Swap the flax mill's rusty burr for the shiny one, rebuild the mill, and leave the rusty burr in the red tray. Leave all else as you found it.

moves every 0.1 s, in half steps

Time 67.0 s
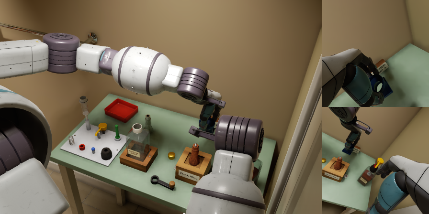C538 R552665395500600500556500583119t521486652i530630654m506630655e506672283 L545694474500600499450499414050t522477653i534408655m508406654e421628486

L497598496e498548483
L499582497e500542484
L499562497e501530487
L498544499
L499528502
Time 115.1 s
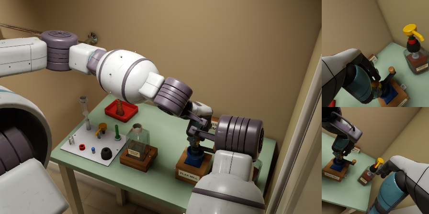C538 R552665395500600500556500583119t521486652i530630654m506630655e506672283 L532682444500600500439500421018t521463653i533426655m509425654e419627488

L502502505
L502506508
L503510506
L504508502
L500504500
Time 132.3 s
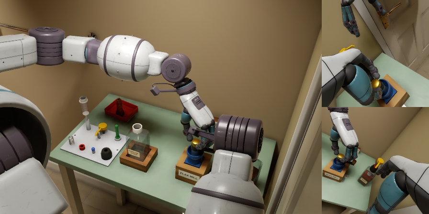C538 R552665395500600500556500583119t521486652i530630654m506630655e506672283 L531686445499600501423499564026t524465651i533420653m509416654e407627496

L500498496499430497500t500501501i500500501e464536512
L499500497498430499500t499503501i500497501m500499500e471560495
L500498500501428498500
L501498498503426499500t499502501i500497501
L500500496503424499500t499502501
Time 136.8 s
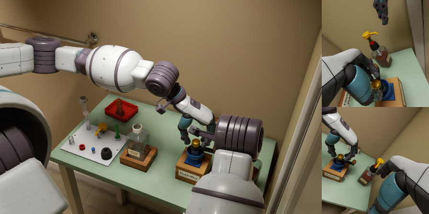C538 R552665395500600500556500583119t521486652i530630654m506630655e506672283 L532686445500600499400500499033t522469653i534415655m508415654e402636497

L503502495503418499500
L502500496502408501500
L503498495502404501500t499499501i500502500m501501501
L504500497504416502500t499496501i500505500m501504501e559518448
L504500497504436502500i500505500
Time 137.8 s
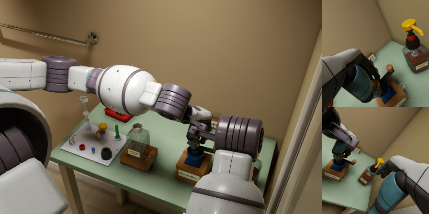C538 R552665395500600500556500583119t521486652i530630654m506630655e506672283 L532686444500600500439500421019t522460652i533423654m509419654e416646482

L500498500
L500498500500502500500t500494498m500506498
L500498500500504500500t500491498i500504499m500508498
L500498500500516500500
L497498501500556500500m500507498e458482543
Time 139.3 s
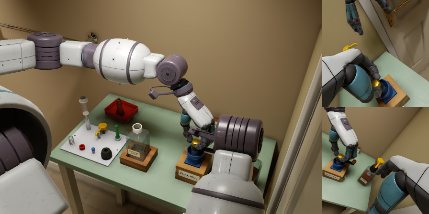C538 R552665395500600500556500583119t521486652i530630654m506630655e506672283 L531686445501600501424500565019t522462653i534423654m509421654e404632497

L503500504497574501500m500507498
L505500503499578502500
L505500503499578502500t499493498i499503500m500504499e570488452
L504500500499570502500t500499500i500501500m500501500e570472456
L504500500500554500500t500501500i500500499m500500499e559460468
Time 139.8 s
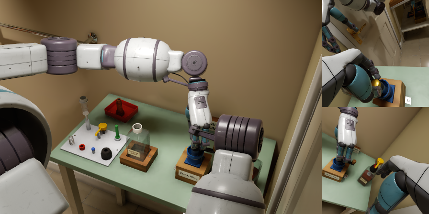C538 R552665395500600500556500583119t521486652i530630654m506630655e506672283 L531686445501600499482501598020t524462653i534423654m509421655e419631487

L503500499502530501500t499501500i500499499m500499499
Lt499501500m500498500
L500500500499498502500i499499500m500498500
L500500500499480502500t499504499i500496500m500496500
L500500500502448501500i500495500e454502538
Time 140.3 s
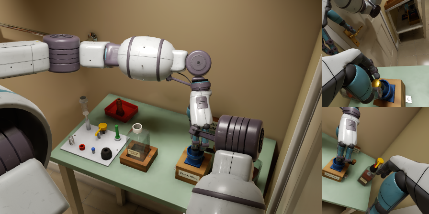C538 R552665395500600500556500583119t521486652i530630654m506630655e506672283 L532686445500600500479500598027t523465653i534419653m509417654e422628485

L498500499502422501500i500497500
L496498500498418499500t499502501i500498501
L496500498498424499500i500499501e438504541
L499500497499428497500t499501501i500499501
L502500496499430497500t499501500i500499500m500499500e459508521
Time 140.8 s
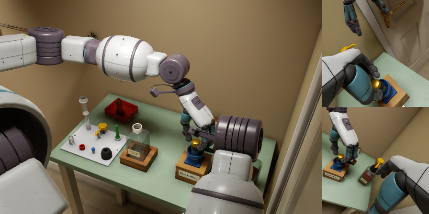C538 R552665395500600500556500583119t521486652i530630654m506630655e506672283 L531686445499600500420499559032t522468653i534416655m509416654e406627497

L501498498501430498500e467546502
L499500497500430500500e476556494
L498502499500428500500
L501496498501424498500
L502500496503422499500
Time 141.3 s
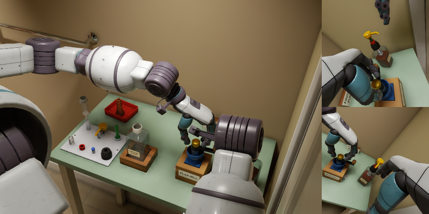C538 R552665395500600500556500583119t521486652i530630654m506630655e506672283 L531686445500600499400500496034t521469653i534415654m509415654e401636496

L503502495503416499500
L504498497503406499500
L503500495504406502500t500497500i500502500m500502500e560524446
L502500496504420502500t500495500i500504500m500504500
L502500496504442502500t500495500
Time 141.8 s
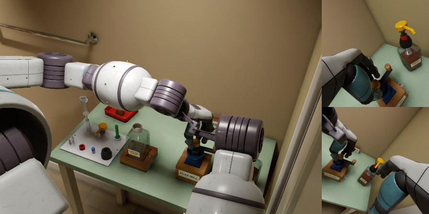C538 R552665395500600500556500583119t521486652i530630654m506630655e506672283 L532686444501600498432499427028t522466653i534418654m509417654e412644485

L501502498504468502500t500496500i500504500m500504500
Lt500499500i500499500m500501500
L500500500502502501500t501490497i499504499m499505498
L497500501500524500500t502480493i499509497m499509496e484488521
L497500501500564500500
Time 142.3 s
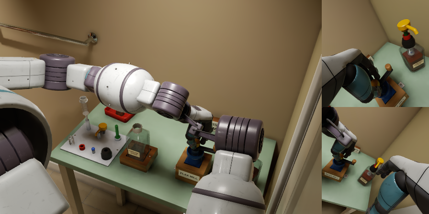C538 R552665395500600500556500583119t521486652i530630654m506630655e506672283 L532686443500600500428500430018t523459652i533424653m508419654e414645483

L498500504500594500500t500488497i499503499m500507498e437470561
L497498505498600499500t500486495i499503499m500509497
L499498506496594498500t500482494i499505499m500510497
L501500507496584498500t500480493i499507498m500511496e467466534
L502498505496576498500t500478492i499508497m500512495e484452530
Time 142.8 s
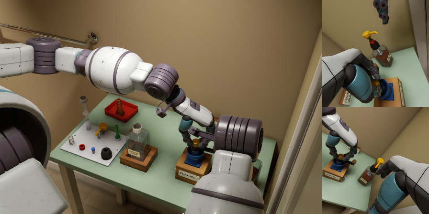C538 R552665395500600500556500583119t521486652i530630654m506630655e506672283 L531686444500600501400499508017t524460652i533424653m509420654e402636496

L503498506496572498500i499507498m500511496
L503498506498570499500t499480493i499505498m500510496
L503498506498568499500
L506498506497568501500t498482494
L506498506497570501500t498483495i499505499m499509497
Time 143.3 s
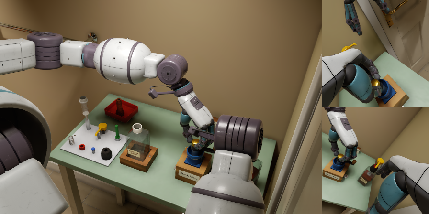C538 R552665395500600500556500583119t521486652i530630654m506630655e506672283 L531686445500600501426499567017t524460652i533424653m509420654e405632496

L507500504498576499500i499505499
L507500504498580499500t497483495m500508497
L508500502499576502500t498492497i499503499m500504498
L507500499499568502500t500501500i500500499m501500500e571466459
L507500499500550500500e554454473
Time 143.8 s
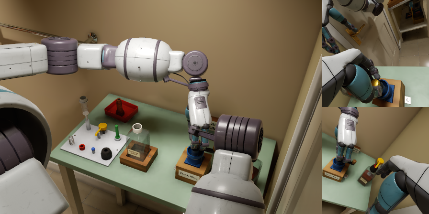C538 R552665395500600500556500583119t521486652i530630654m506630655e506672283 L531686445501600500483500599020t525461652i534423653m509420654e419631486

L504498500500526500500t499500500i500499500m500499500
L503498499t499500500m500498500
L500500500502498501500t499500499i500499500
L501498498502474501500t498502499i500497500m500497500
L503500499500442500500t498502499m500499500e447504542
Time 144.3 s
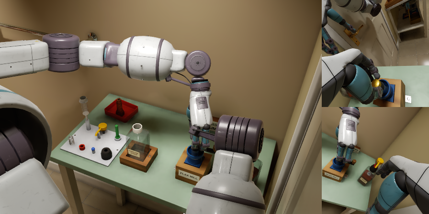C538 R552665395500600500556500583119t521486652i530630654m506630655e506672283 L532686445500600501476499597025t525464652i534420653m509417654e421628486

L500500500500422500500t498502500e430510553
L496498500498420499500t499501500i500501500
L496500498498426499500t501500500
L499498497498428499500t500501500i500500501m500499500
L500500496499430497500i500498500e460510519
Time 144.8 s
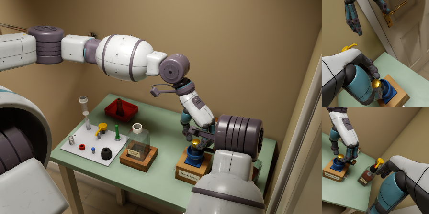C538 R552665395500600500556500583119t521486652i530630654m506630655e506672283 L532686445499600500419499558027t524465652i534419654m509417654e406627497

L499502497501430498500t499502501i500497501e465552501
L499500497500430500500t498503501m500499500e476556494
L501500498501428498500i500498501m500499501
L501498498503424499500
L502500496502422501500i500499500
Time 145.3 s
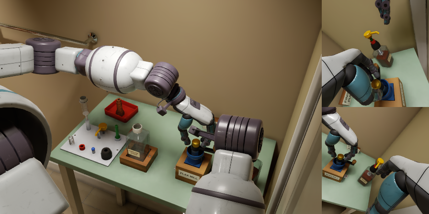C538 R552665395500600500556500583119t521486652i530630654m506630655e506672283 L531686444500600499400499494032t522468653i534416655m509415655e402637496

L502502496502416501500i500499500
L502500496503406499500
L503500495504406500500t499497500i500504500m500504500e559526448
L504500497504420502500t500496500i500505500m500506500
L503500499504444502500t500496500i500505500
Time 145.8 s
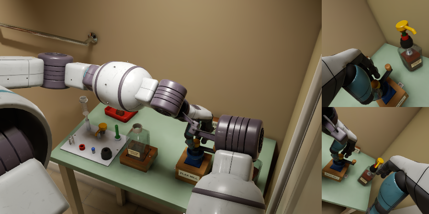C538 R552665395500600500556500583119t521486652i530630654m506630655e506672283 L532686444501600498433499426026t522466653i534419655m509419655e413644485

L499502497504472502500t500497500i500504500m500504500
Lt500497500m500501499
L498500499502502501500t500497499i500502499m500504498
L498500499500528500500t501490497i499505498m500508497e483486523
L499500502500570500500t501492498i499504499m500507498
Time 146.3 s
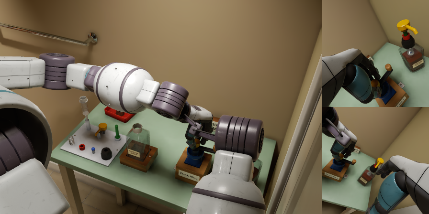C538 R552665395500600500556500583119t521486652i530630654m506630655e506672283 L532686444500600500427500432019t522461652i533424654m509420655e414644484

L496500503500596500500t501489497i499505499m499509497
L495500504498598499500t501485496i499505499m499509497e440470554
L498500504498592499500t500484495i499506498m499510496
L500500504496584498500t499485496i499507498m500511496e470462534
L500500504496576500500t498487496i499506498m500509497e485456526
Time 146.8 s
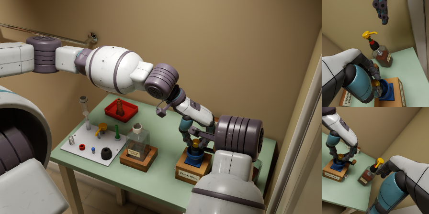C538 R552665395500600500556500583119t521486652i530630654m506630655e506672283 L531686444500600501400500510017t524461652i533425654m508421654e402635497

L502500505496572500500t498488497i499505499
L502500505498570499500t498489497i499504499m500508498
L502500505498568499500t497490497i500503499m500507498
L503500506497568501500t497492498i500503499m500506498
L503500506497570501500t497493498i500502499m500505498
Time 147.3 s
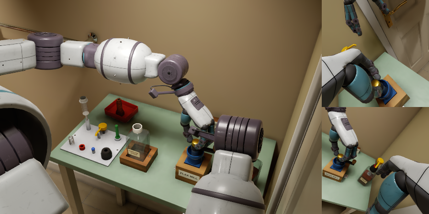C538 R552665395500600500556500583119t521486652i530630654m506630655e506672283 L531686445500600500427500568018t523462653i534425654m509422655e405632496

L504500505497576501500t496494498
L504500505500580500500t496495499i499501500m500504499
L505500503500576500500t498498499i500501500m500502499e569488454
L504500502499568502500t501500500i500501500m500501500e568464460
L504500502499548502500t501500500i500500499m500499500e553458470
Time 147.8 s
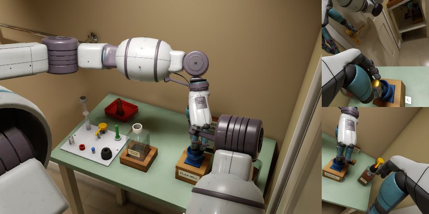C538 R552665395500600500556500583119t521486652i530630654m506630655e506672283 L531686445501600499485501599020t524463653i534424654m509421655e420630486

L504500502502524501500t500501500
L502500501502508501500i500499500m500498500
Lt499502500i500499500m500498500
Lt499505500i500495500m500495500
Li499493500
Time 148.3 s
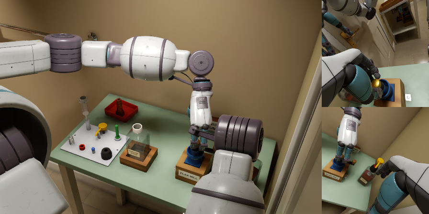C538 R552665395500600500556500583119t521486652i530630654m506630655e506672283 L532686445500600500491500600028t523467653i534419654m509417655e424627484

Lt499503500i499493500
Lt499501500i499497500
L498500499
L498502499500496500500m500500499
L498502499500484500500
